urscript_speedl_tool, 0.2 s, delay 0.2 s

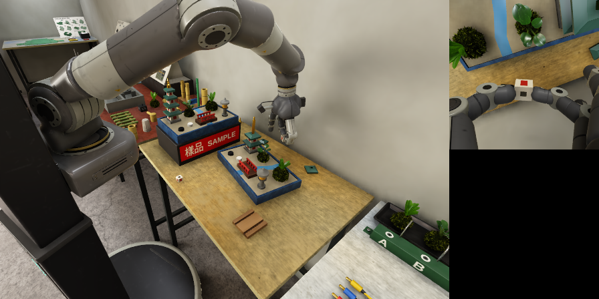R 231 452 741, 12 99 0, -10 2 100, 20, tips 0 -24 158, 30 95 176, 0 20 160, -30 95 176. Base. Camera 581, 0 56 83, 100 0 0

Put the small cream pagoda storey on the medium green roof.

speedl(in_tool([0.119, 0.021, -0.127, 0.21, 0.04, 1.29]), a=5)
rq_move(246)
set_thumb([0.000, 0.000, 0.000])
set_index([0.000, 0.000, 0.000])
set_middle([0.000, 0.000, 0.000])
set_ring([0.000, 0.000, 0.000])
set_base([0.000, 0.000, 0.00])
